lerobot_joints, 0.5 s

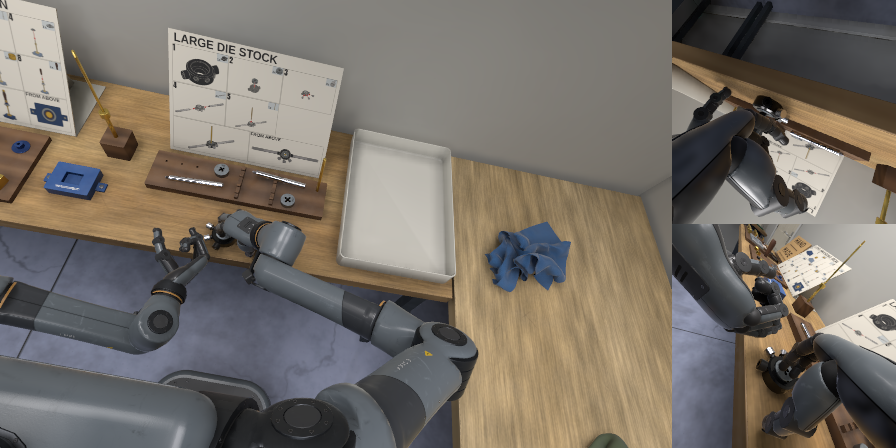R joints 36 53 -75 111 31 -28 22, 477 -29 36, 10 10 -99, 50 86 14, 60, tips 17 8 124, 27 85 125, 6 85 124, -13 40 67. L joints 28 39 -95 102 -52 -85 -4, 445 91 88, 84 53 13, -51 68 52, 45, tips 17 -5 124, 27 -89 125, 6 -44 75, -13 -40 66. Torso joints 747. Base. Camera 112 -178 882, 48 -8 -87, 15 -97 18
{"right_j1.pos": 35.5, "right_j2.pos": 52.9, "right_j3.pos": -75.3, "right_j4.pos": 111.2, "right_j5.pos": 30.5, "right_j6.pos": -27.7, "right_j7.pos": 22.4, "right_grip.pos": 63, "right_thumb_x.pos": 16.8, "right_thumb_y.pos": 8.3, "right_thumb_z.pos": 124.0, "right_index_x.pos": 27.1, "right_index_y.pos": 85.3, "right_index_z.pos": 124.6, "right_middle_x.pos": 5.6, "right_middle_y.pos": 85.0, "right_middle_z.pos": 124.4, "right_ring_x.pos": -13.1, "right_ring_y.pos": 40.1, "right_ring_z.pos": 66.5, "left_j1.pos": 28.4, "left_j2.pos": 38.6, "left_j3.pos": -95.2, "left_j4.pos": 102.3, "left_j5.pos": -51.9, "left_j6.pos": -85.2, "left_j7.pos": -3.6, "left_grip.pos": 47, "left_thumb_x.pos": 16.8, "left_thumb_y.pos": -4.5, "left_thumb_z.pos": 123.6, "left_index_x.pos": 27.4, "left_index_y.pos": -88.6, "left_index_z.pos": 125.0, "left_middle_x.pos": 5.6, "left_middle_y.pos": -43.9, "left_middle_z.pos": 74.7, "left_ring_x.pos": -13.1, "left_ring_y.pos": -40.3, "left_ring_z.pos": 66.3, "t1.pos": 747.3, "forward.pos": 0.0, "left.pos": 0.0, "turn_left.pos": 0.0}

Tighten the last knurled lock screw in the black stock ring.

{"right_j1.pos": 36.3, "right_j2.pos": 51.9, "right_j3.pos": -76.3, "right_j4.pos": 109.7, "right_j5.pos": 31.5, "right_j6.pos": -28.9, "right_j7.pos": 22.1, "right_grip.pos": 64, "right_thumb_x.pos": 16.8, "right_thumb_y.pos": 8.2, "right_thumb_z.pos": 124.0, "right_index_x.pos": 27.0, "right_index_y.pos": 86.7, "right_index_z.pos": 125.4, "right_middle_x.pos": 5.6, "right_middle_y.pos": 86.1, "right_middle_z.pos": 125.6, "right_ring_x.pos": -13.1, "right_ring_y.pos": 40.1, "right_ring_z.pos": 66.7, "left_j1.pos": 39.5, "left_j2.pos": 50.2, "left_j3.pos": -107.5, "left_j4.pos": 104.8, "left_j5.pos": -59.8, "left_j6.pos": -68.9, "left_j7.pos": -17.7, "left_grip.pos": 17, "left_thumb_x.pos": 16.8, "left_thumb_y.pos": -24.0, "left_thumb_z.pos": 123.5, "left_index_x.pos": 25.8, "left_index_y.pos": -70.2, "left_index_z.pos": 125.1, "left_middle_x.pos": 5.6, "left_middle_y.pos": -43.9, "left_middle_z.pos": 74.4, "left_ring_x.pos": -13.1, "left_ring_y.pos": -40.2, "left_ring_z.pos": 66.8, "t1.pos": 747.0, "forward.pos": 0.1, "left.pos": 0.0, "turn_left.pos": 0.0}
